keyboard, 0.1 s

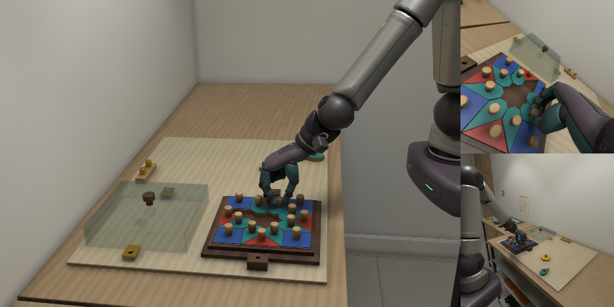R 87 566 1036, -4 100 -2, -98 -3 18, 10, tips 14 32 125, 24 57 126, 6 56 125, -10 43 56, -22 42 51. Base. Camera 626, -2 40 92, 100 4 0

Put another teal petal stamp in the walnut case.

> x10 thumb 2 2 -1 middle 0 -1 -1
